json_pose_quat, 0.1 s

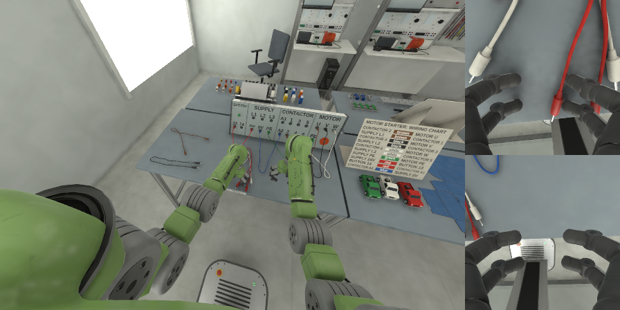R 563 -122 972, 0 0 -100, -1 -100 0, 46, tips 18 -31 131, 18 31 131, -18 31 131, -18 -31 131. L 567 114 856, 0 0 -100, -17 -98 0, 50, tips 18 34 136, 18 -32 134, -18 -33 134, -18 33 135. Base. Head 14 50. Camera 109 19 1654, 62 16 -77, 25 -97 0
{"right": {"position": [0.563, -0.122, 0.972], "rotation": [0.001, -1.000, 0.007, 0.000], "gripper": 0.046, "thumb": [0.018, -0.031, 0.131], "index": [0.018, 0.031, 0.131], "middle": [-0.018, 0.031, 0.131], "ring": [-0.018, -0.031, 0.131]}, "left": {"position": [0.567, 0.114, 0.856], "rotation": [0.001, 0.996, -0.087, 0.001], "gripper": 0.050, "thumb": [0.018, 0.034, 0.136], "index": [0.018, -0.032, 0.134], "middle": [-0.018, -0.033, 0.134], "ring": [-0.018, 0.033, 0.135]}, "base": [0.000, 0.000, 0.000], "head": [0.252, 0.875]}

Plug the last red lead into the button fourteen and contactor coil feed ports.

{"right": {"position": [0.564, -0.122, 0.972], "middle": [-0.018, 0.031, 0.130], "ring": [-0.018, -0.030, 0.130]}, "left": {"position": [0.567, 0.114, 0.848], "rotation": [0.000, 0.996, -0.087, 0.002], "gripper": 0.035, "thumb": [0.018, 0.028, 0.131], "index": [0.018, -0.022, 0.130], "middle": [-0.018, -0.023, 0.130], "ring": [-0.018, 0.023, 0.131]}}
